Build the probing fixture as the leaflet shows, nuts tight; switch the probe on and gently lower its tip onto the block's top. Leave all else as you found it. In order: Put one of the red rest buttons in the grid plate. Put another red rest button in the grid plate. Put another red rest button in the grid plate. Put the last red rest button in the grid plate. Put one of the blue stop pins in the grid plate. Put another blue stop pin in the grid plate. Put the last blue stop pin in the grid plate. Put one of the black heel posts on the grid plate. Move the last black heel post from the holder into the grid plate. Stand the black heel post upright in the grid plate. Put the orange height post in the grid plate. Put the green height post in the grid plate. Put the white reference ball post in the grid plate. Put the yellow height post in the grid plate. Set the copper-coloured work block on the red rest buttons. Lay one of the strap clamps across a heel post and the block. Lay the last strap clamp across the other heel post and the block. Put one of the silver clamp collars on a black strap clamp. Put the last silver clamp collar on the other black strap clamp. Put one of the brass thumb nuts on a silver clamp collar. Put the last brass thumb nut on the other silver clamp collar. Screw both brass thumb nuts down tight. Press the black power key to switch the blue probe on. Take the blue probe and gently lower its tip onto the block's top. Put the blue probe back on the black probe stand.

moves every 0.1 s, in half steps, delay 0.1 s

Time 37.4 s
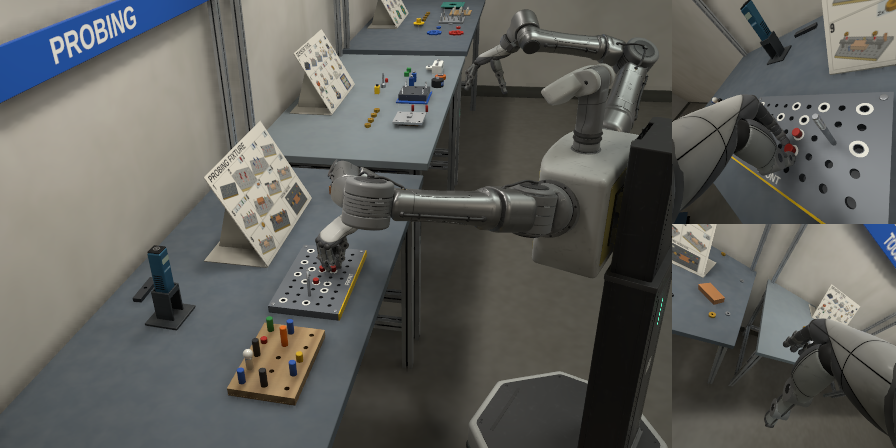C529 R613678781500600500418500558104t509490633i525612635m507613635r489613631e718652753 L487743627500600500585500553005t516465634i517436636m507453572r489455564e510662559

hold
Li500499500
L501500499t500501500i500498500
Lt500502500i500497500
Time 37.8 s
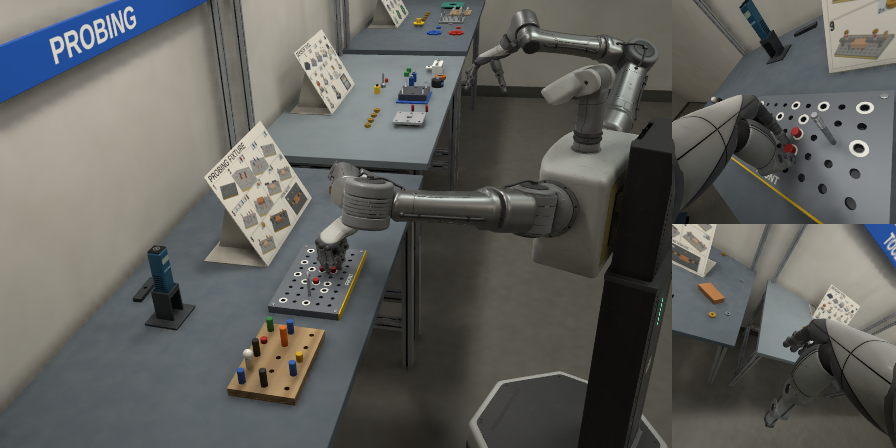C529 R613678781500600500418500558104t509490633i525612635m507613635r489613631e718652753 L487743626500600500585500553006t516466634i517435636m507453572r489455564e510662559

Li500496500
Li499497500
Lt500499500i499497500
hold
L500496497
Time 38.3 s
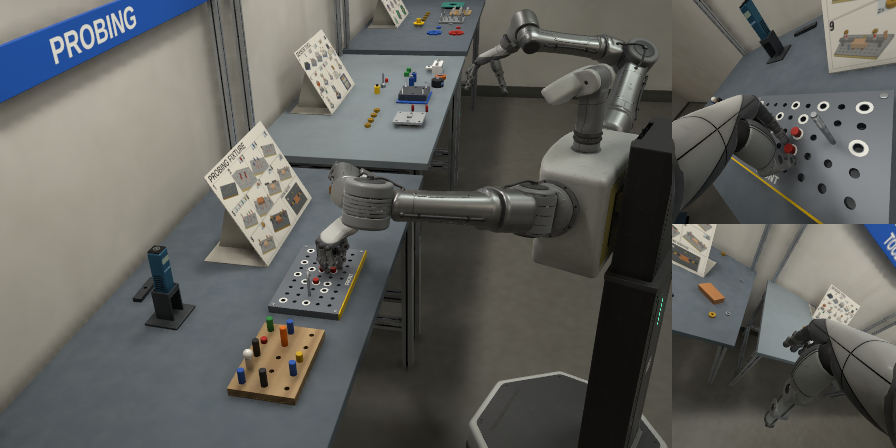C529 R613678781500600500418500558104t509490633i525612635m507613635r489613631e718652753 L487743627500600500585500553009t516467634i517432635m507453572r489455564e510662559

L500482497
L501464499m500500502r500501502
L501444499t500501500r500501505
L501428499m500500502r500501505
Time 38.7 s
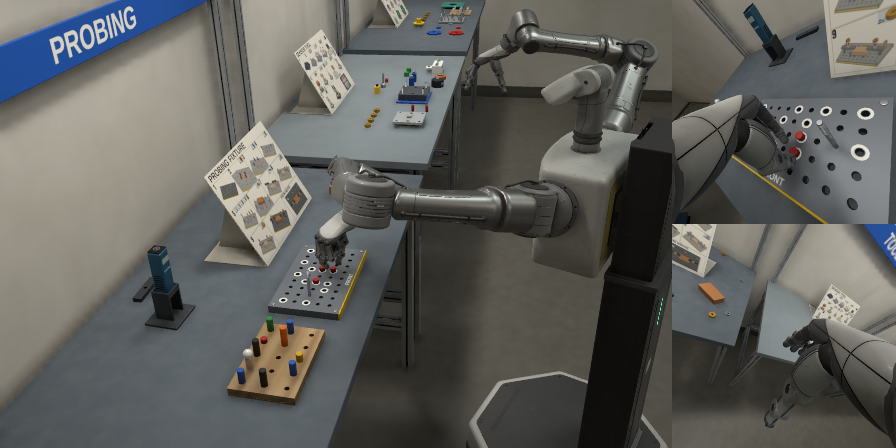C529 R613678781500600500418500558104t509490633i525612635m507613635r489613631e718652753 L487736626500600500585500553009t516467634i517431635m507453573r489456566e511659557

L501414499m499500502r500501505
L501408499m499500502
L501414499m500500502
L501426499m500500502r500500501
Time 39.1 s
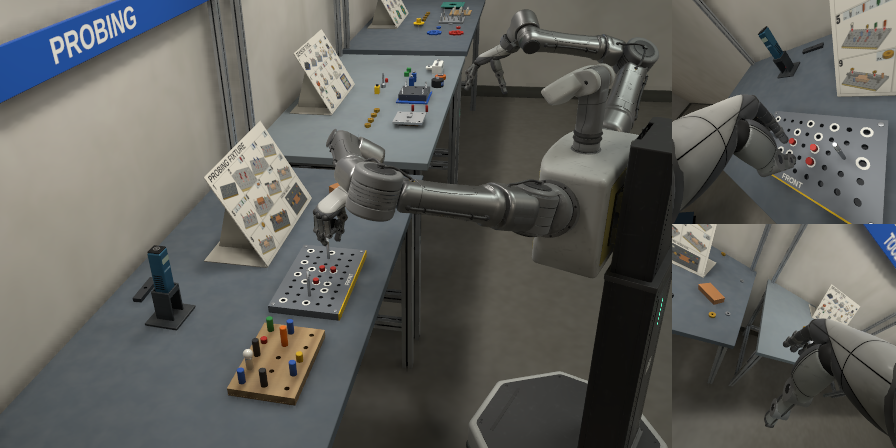C529 R613678781500600500418500558104t509490633i525612635m507613635r489613631e718652753 L487717626500600500585500553010t516468634i517431635m507453575r489457571e515652555

L501444499m500500502
L501458499m500500502
L500478497m500500502
Lm500500502
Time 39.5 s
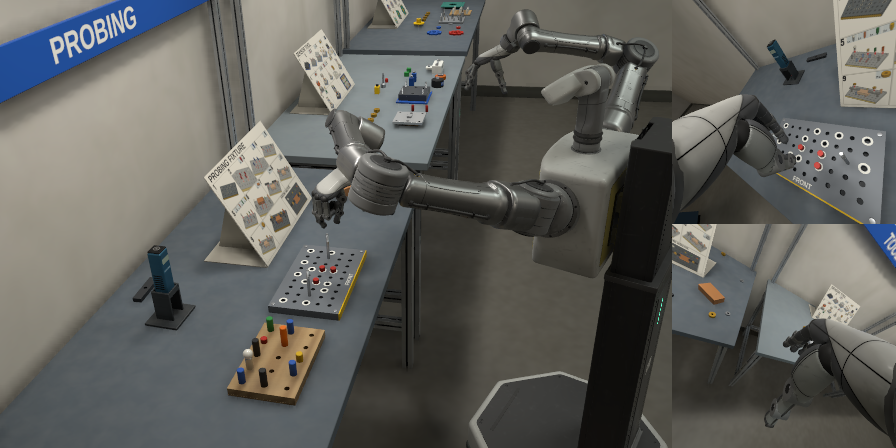C529 R613678781500600500418500558104t509490633i525612635m507613635r489613631e718652753 L487707626500600500585500553010t516468634i517431635m507453577r489457571e516649554

Lm500500502
L501500499m500500502
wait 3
L504500498500500497500
L507504501500502494500
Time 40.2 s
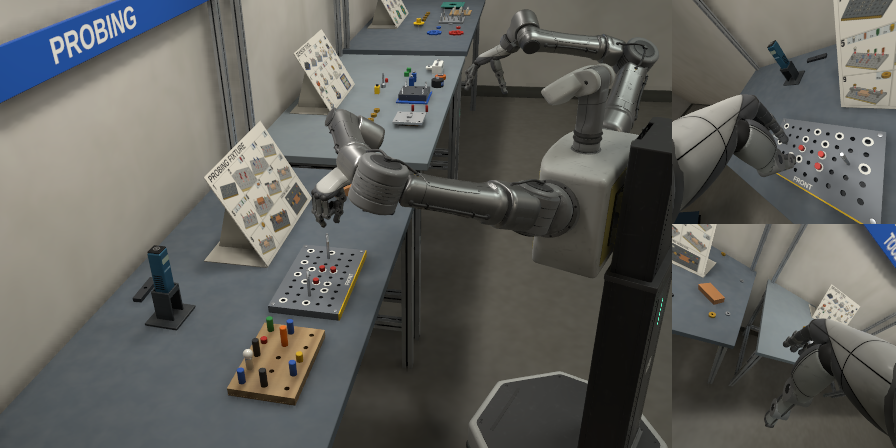C529 R613678781500600500418500558104t509490633i525612635m507613635r489613631e718652753 L487708626501600500585499553010t516468634i517431635m507453580r489457571e516649554

L510508501501504490500
L514512502501506484500
L517514505500508479500e492520503
L523516507502510474500e489528503
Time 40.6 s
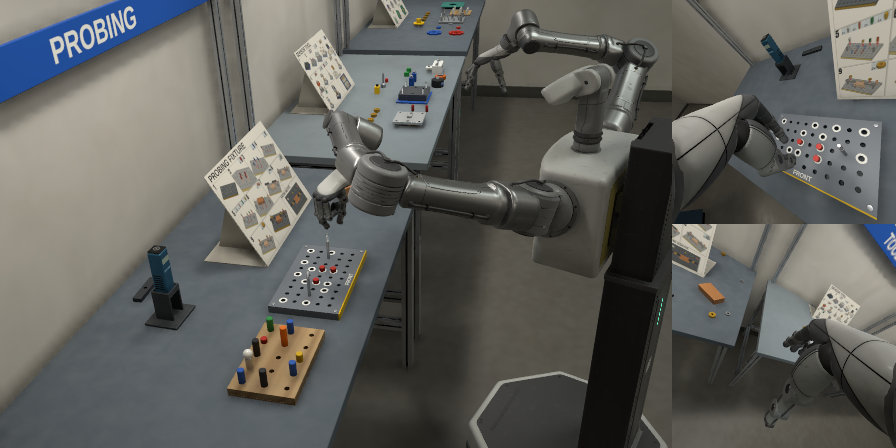C529 R613678781500600500418500558104t509490633i525612635m507613635r489613631e718652753 L490710627510599500586491550010t516468634i517431635m507453580r489457571e515651554

L527516509503510470500e487532502
L530516508505512467500e489536501
L534516507507516463500e489542498
L536514508509518460500e489546498
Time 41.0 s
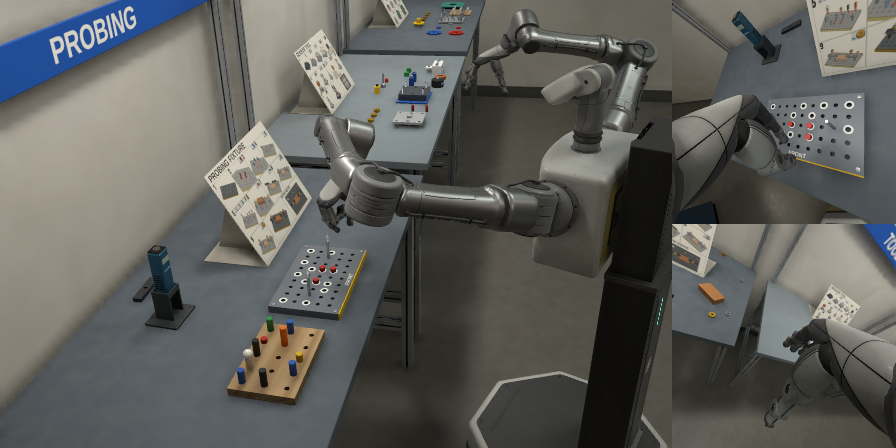C529 R613678781500600500418500558104t509490633i525612635m507613635r489613631e718652753 L497714630533594500586470542010t516468634i517431635m507453580r489457571e513659554

L536510508512518457500e489550498
L537506507518520454500e491556492
L536500505523522451500e494560486
L534492501527524449500e495564487
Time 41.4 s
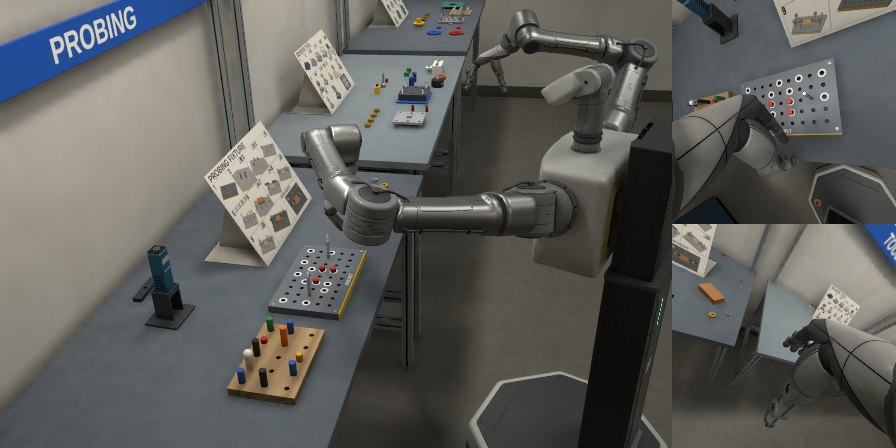C529 R613678781500600500418500558104t509490633i525612635m507613635r489613631e718652753 L506715632562578502576439524010t516468634i517431635m507453580r489457571e511670552

L530484497533524449500e498570485
L524476495541522448500e503570476
L521468495551516447500e506570473
L523458502560508443500e511578473
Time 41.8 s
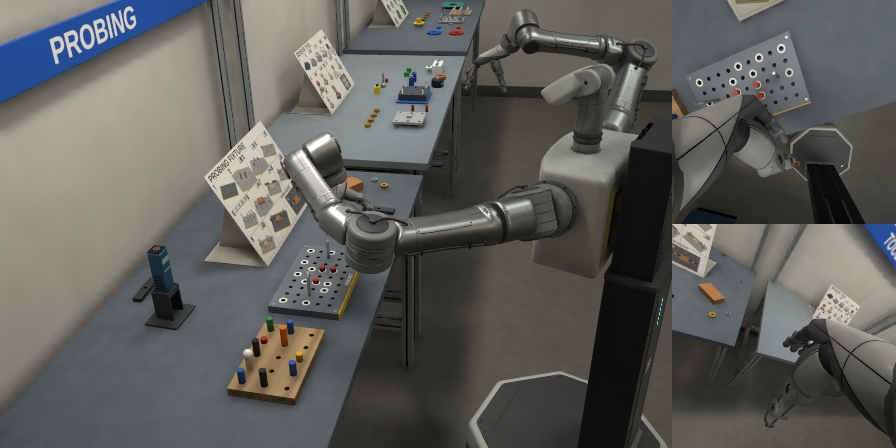C529 R613677781500600500418500558104t509490633i525612635m507613635r489613631e718652753 L513709632587548506548413492010t516468634i517431635m507453580r489457571e512685546

L526442516564492439500e516578471
L524426533557474431500e518568471
L516416545544462421500e520558472
L501410550530456411500e520550475
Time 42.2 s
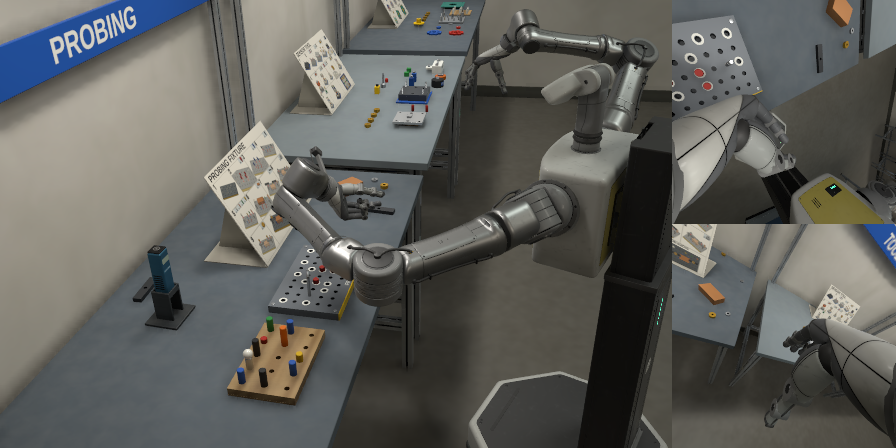C529 R613678781500600500418500558104t509490633i525612635m507613635r489613631e718652753 L518694638596497526509411455010t516468634i517431635m507453580r489457571e516699540

L480410549515452397500e520542475
L453420546503454387500e521536473
L421440542494456379500e519534479
L394468539487456375500e517528481
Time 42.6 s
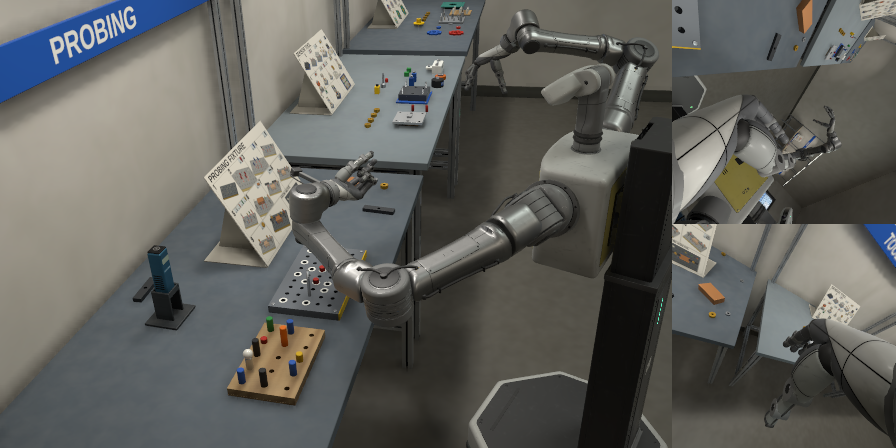C529 R613678781500600500418500558104t509490633i525612635m507613635r489613631e718652753 L509672650553433551463427443010t516468634i517431635m507453580r489457571e520706534

L380496534481458381500e515516481
L375520530479458392500e509504487
L381536524474458406500e505492488
L396546516469458418500e500484494
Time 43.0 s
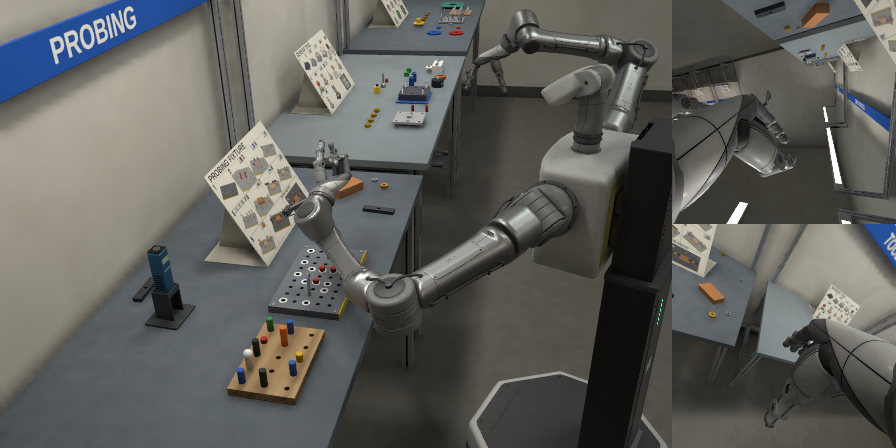C529 R613677781500600500418500558104t509490633i525612635m507613635r489613631e718652753 L479672658472430565435463433010t516468634i517431635m507453580r489457571e522706531

L407552505465460428500e500474492
L417558487463462434500e498470493
L423562466463462434500e500476494
L426562441467460432500
